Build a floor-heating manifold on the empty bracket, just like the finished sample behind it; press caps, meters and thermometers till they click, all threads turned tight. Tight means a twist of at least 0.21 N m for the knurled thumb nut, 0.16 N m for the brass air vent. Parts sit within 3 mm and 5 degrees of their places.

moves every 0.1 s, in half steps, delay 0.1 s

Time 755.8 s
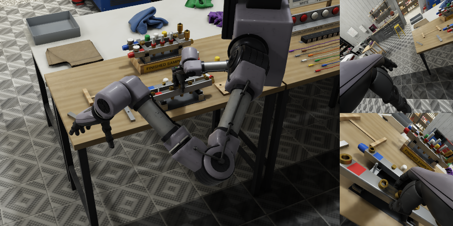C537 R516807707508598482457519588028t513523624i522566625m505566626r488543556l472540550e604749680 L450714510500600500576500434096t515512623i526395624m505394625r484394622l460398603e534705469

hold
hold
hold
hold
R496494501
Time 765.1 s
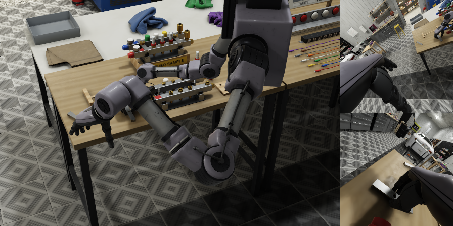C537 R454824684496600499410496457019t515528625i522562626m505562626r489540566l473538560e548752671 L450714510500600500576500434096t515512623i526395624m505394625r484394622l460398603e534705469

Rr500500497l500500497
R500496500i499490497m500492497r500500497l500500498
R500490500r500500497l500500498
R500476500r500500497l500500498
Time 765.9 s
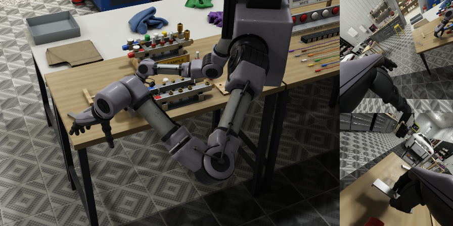C537 R454816684496600499410496457017t515530624i522562625m505562625r489540559l473538554e552753672 L450714510500600500576500434096t515512623i526395624m505394625r484394622l460398603e534705469

R548438531r500501498l500501498
R564446540499498499500
R571456545
R577466547
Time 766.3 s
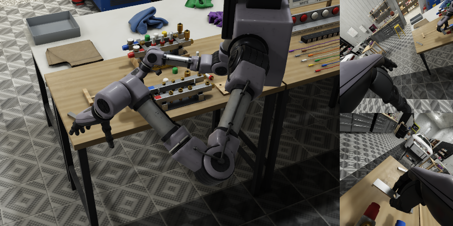C537 R464803690496600499410496457017t515530624i522562625m505562625r488542556l472539552e564753681 L450714510500600500576500434096t515512623i526395624m505394625r484394622l460398603e534705469

R581476549
R582486550501498499500
R574498547
R558510538
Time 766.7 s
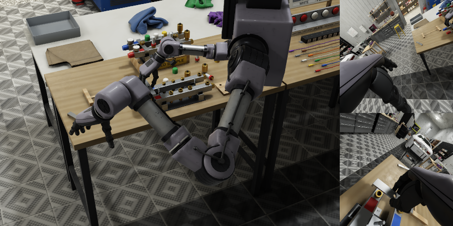C537 R478798699496600500410497456017t515530624i522562625m505562625r488542556l472539551e582745698 L450714510500600500576500434096t515512623i526395624m505394625r484394622l460398603e534705469

R541520526
R523520514
R507514504
R501506501
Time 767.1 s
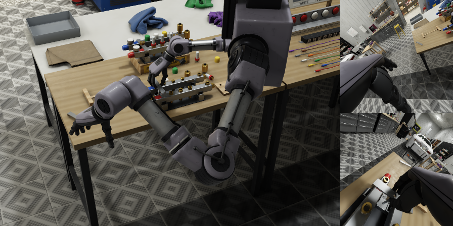C537 R490801706497600500410497456017t515530624i522562625m505562625r488542556l472539551e591739706 L450714510500600500576500434096t515512623i526395624m505394625r484394622l460398603e534705469

R500502500
hold
hold
hold
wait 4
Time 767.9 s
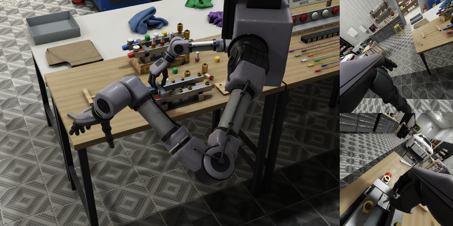C537 R490802706497600500410497456017t515530624i522562625m505562625r488542556l472539551e591739706 L450714510500600500576500434096t515512623i526395624m505394625r484394622l460398603e534705469

hold
R500500503500498497500
R500502503499496496500
R499504501
R500506500
R500508500
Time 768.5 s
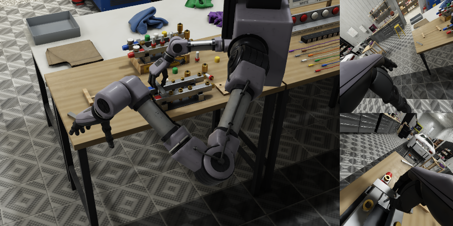C537 R490802706499600499411499454017t515530624i522562625m505562625r488542556l472539551e589739706 L450714510500600500576500434096t515512623i526395624m505394625r484394622l460398603e534705469

R500510500
R500510500
R500512500
R500512500
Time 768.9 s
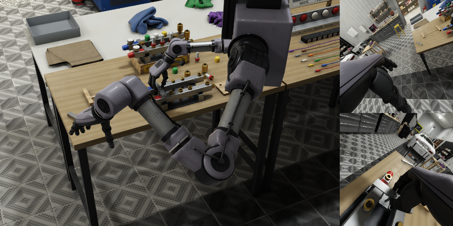C537 R490804706499600499411498454017t515530624i522562625m505562625r488542556l472539551e589740704 L450714510500600500576500434096t515512623i526395624m505394625r484394622l460398603e534705469

R500510500
R500510500
R500512500
R500512500
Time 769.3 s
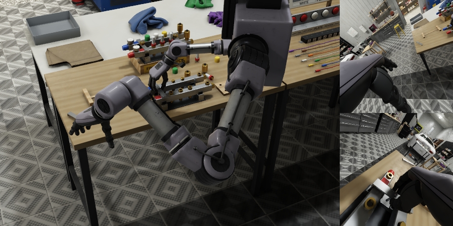C537 R490807706499600499411498454017t515530624i522562625m505562625r488542556l472539551e588741703 L450714510500600500576500434096t515512623i526395624m505394625r484394622l460398603e534705469

R500510500
R499510501
R500508500
R500498500t501517495i499492498r500501500l500501499
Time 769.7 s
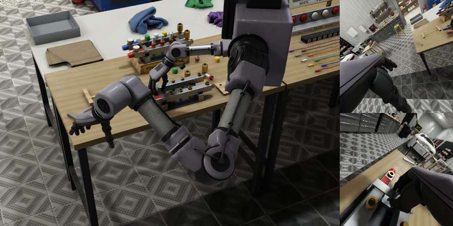C537 R490809706499600499411498454017t515530624i522562625m505562625r488542556l472539551e588742702 L450714510500600500576500434096t515512623i526395624m505394625r484394622l460398603e534705469

hold
hold
hold
hold
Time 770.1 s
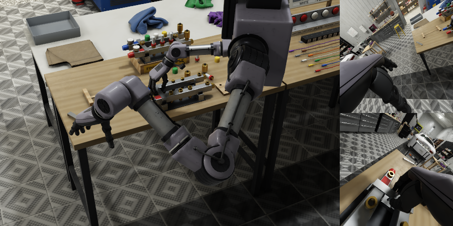C537 R490809706499600499411498454017t515530624i522562625m505561625r488543556l472540550e588742702 L450714510500600500576500434096t515512623i526395624m505394625r484394622l460398603e534705469

hold
R500502500t501515496i499493498m500494498
R500504500t500506499i500497499m500497499
Rt500499500i500501500m500501500
hold
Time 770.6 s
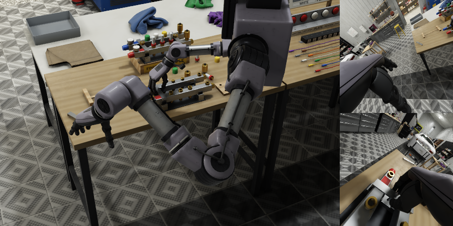C537 R490809706499600499411498454018t515529624i522562625m505562625r488543556l472540550e588742702 L450714510500600500576500434096t515512623i526395624m505394625r484394622l460398603e534705469

Ri500501500m500501500
Rt500499500i500501500m500501500
R500496500t500498500i500502500m500502500
R500490500t500495500i501506500m500506500r500499502l500499502
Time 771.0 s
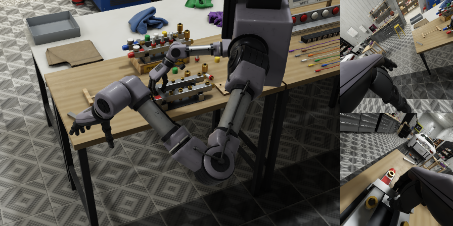C537 R490809706499600499411498454022t515527624i522564625m505564625r488543556l472540550e588743701 L450714510500600500576500434096t515512623i526395624m505394625r484394622l460398603e534705469

R500476500r500499505l500499504
R501464501t500498500m500504500r500499505l500499505
R500452500r500499506l500499505
R500450500r500499505l500499504
